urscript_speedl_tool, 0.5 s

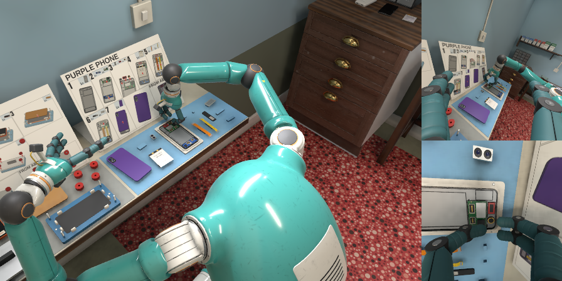R -120 941 1020, -7 99 8, -77 -11 63, 15, tips 0 -17 129, 12 16 131, -12 15 130. L -315 676 640, 34 7 94, 90 -31 -30, 126, tips 0 75 145, 12 -74 147, -12 -74 147. Base. Camera 967, 3 72 70, 100 -4 0

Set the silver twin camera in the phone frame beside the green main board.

speedl(in_tool([0.084, -0.001, -0.012, 0.07, 0.08, -1.11]), a=5) # right
rq_move(221) # right
set_thumb([0.000, 0.000, 0.000]) # right
set_index([0.000, 0.000, 0.000]) # right
set_middle([0.000, 0.000, 0.000]) # right
speedl(in_tool([0.000, 0.000, 0.000, 0.00, 0.00, 0.00]), a=5) # left
rq_move(0) # left
set_thumb([0.000, 0.000, 0.000]) # left
set_index([0.000, 0.000, 0.000]) # left
set_middle([0.000, 0.000, 0.000]) # left
set_base([0.000, 0.000, 0.000])
